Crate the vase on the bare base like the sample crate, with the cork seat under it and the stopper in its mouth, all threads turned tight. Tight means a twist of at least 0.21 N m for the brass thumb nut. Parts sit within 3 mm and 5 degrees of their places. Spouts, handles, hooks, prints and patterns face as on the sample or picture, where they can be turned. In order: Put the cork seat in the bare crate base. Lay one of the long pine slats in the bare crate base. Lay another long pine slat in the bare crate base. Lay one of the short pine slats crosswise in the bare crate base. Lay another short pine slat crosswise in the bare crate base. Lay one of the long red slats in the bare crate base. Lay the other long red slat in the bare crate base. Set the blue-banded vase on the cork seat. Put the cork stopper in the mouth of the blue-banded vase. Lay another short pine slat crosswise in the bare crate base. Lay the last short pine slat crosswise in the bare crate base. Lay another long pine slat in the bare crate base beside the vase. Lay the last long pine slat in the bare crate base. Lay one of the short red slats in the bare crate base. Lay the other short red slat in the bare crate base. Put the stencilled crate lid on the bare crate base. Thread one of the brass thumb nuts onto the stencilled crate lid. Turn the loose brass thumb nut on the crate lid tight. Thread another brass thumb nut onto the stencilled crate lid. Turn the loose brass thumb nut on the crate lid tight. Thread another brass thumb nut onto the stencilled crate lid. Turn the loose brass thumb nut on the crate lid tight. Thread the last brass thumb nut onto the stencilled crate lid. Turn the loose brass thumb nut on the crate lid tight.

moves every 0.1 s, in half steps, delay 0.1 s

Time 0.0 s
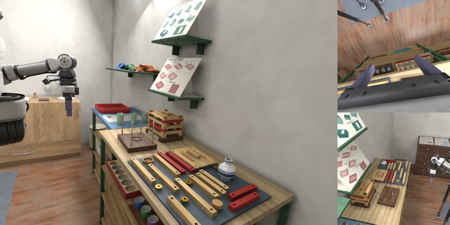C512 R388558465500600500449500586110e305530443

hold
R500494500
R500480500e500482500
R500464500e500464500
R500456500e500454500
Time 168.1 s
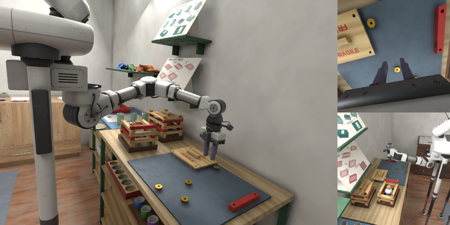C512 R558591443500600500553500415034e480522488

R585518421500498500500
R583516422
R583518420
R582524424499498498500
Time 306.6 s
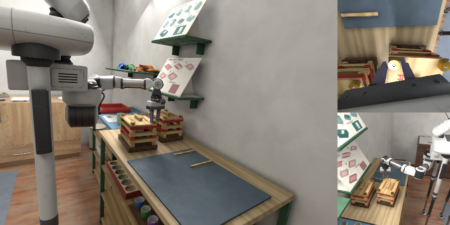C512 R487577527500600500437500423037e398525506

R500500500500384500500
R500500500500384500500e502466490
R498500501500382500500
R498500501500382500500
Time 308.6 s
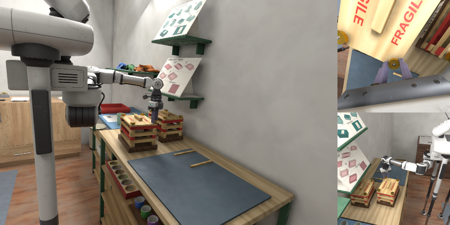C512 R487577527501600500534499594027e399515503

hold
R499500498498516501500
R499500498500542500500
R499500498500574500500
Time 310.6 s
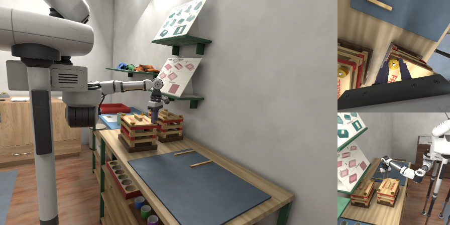C512 R486578527500600500450500413027e399534508

R501500497500620500500
R501500497500618500500
R501500497500618500500
R501500497500618500500
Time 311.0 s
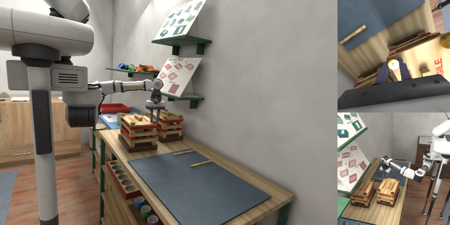C512 R486578527500600500402500480027e399534508

R501500497500618500500e499488498
R501500497500618500500e498478496
R501500497500620500500
R501500497500610500500
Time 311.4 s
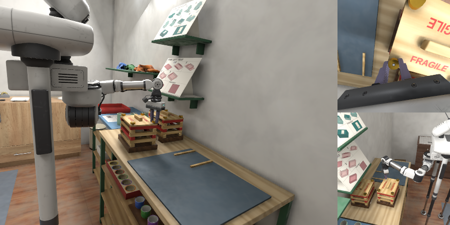C512 R487578527500600501420500560027e399533507

R501500497500590500500
R501500497500562500500
R499500498500530500500
hold
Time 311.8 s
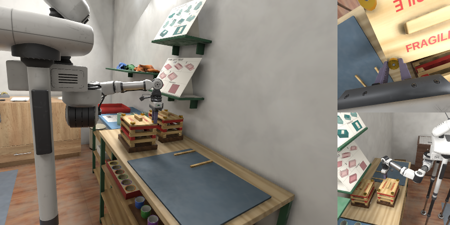C512 R487578527500600500465500594027e399535508

hold
R501500497500500500510
hold
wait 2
R500500500500494500500
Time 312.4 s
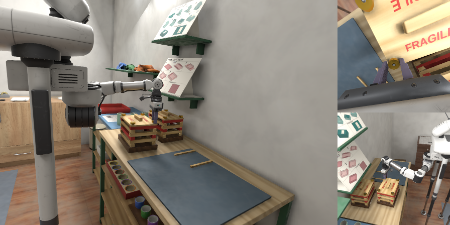C512 R487578527500600500466500594037e399535508

R498500501500470500500
R498500501500442500500
R500500500500414500500
R500500500500396500500
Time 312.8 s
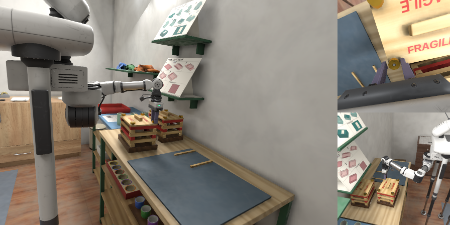C512 R486578527500600501441500581037e399534507

R500500500500386500500
R500500500500384500500
R500500500500384500500
R500500500500384500500
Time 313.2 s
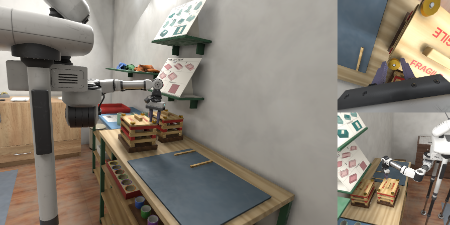C512 R487578527500600501401500514037e398530507

R500500500499384498500
R500500500499384498500
R500500500500384500500
R498500501500384500500
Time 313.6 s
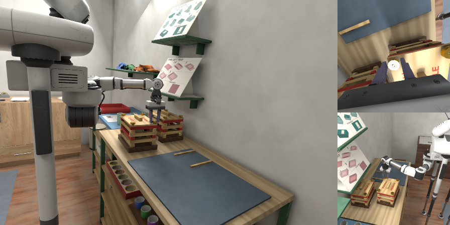C512 R487578527501600500417501444037e398527506

R500500500500384500500
R500500500500382500500
R500500500500384500500
R500500500500384500500
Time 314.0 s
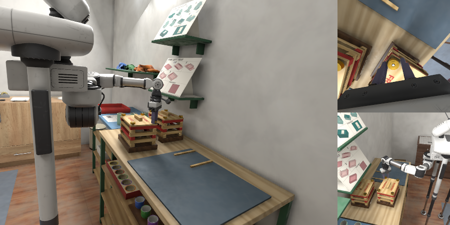C512 R487578527500600500486500401037e398522505

R500500500500384500500
R500498500500384500500e503486497
R500500500500384500500e500500500
R500500500500384500500
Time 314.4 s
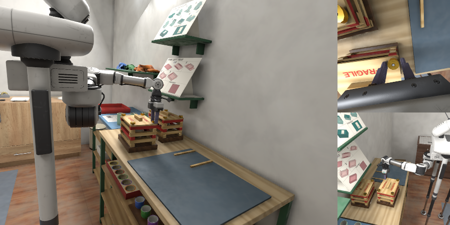C512 R487578527500600500563500423037e399517503

R500500500500384500500e502496499
R500498500500384500500e498502501
R500500500500384500500
R500500500501384502500e501504502
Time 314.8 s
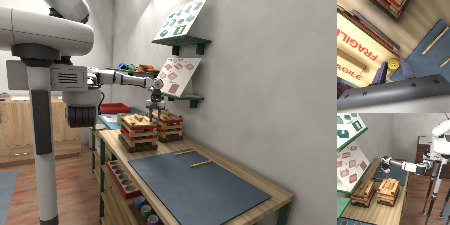C512 R487578527500600500600500495037e399517503

R500500500501382502500
R500502500500386500500e500500500
R500500500500402500500e497512503
R500500500500424500481
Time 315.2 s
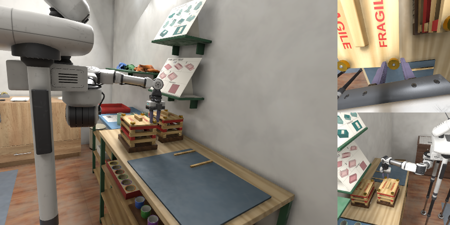C512 R487578527500600500571500570037e399515503

R500500500500456500500
hold
R500500500500498500500
hold
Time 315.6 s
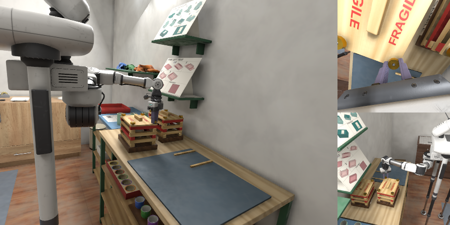C512 R487578527500600500542500591027e399517503

hold
R499500498500504500500
R499500498500528500500
R499500498500558500500
R499500498500586500500e500528509
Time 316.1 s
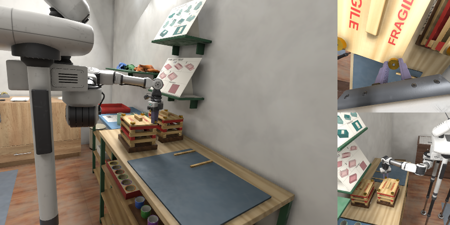C512 R487578527500600500548500588027e399517503

R500500500500606500500
R500500500500616500500
R500500500500618500500
R500500500500616500500
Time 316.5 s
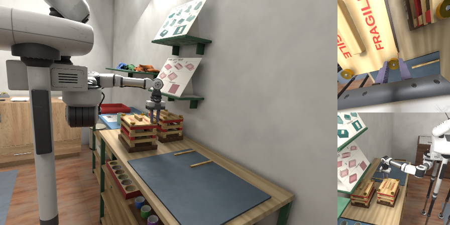C512 R487578527500600500593500536027e398522505

R500500500500616500500
R500500500500616500500
R502500499500616500500
R502500499500616500500e501530506
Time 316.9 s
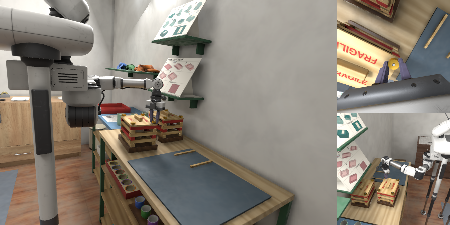C512 R486578527500600500584500446027e398528506

R502500499500618500500
R502500499500618500500
R502500499500616500500
R502500499500616500500
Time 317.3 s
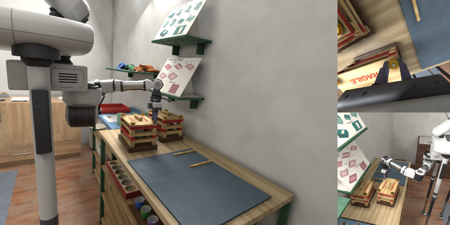C512 R486578527500600500517500401027e398533507

R502500499500616500500
R502500499500618500500
R502500499500618500500e499490498
R501500497500616500500
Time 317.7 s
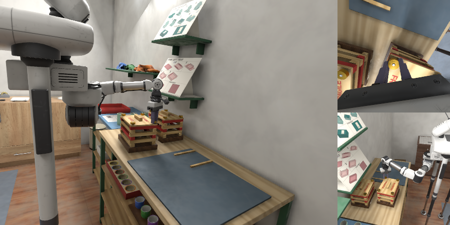C512 R486578527500600500447500415027e399535508

R501500497500616500500
R501500497500618500500
R501500497500618500500
R501500497500616500500e503502501
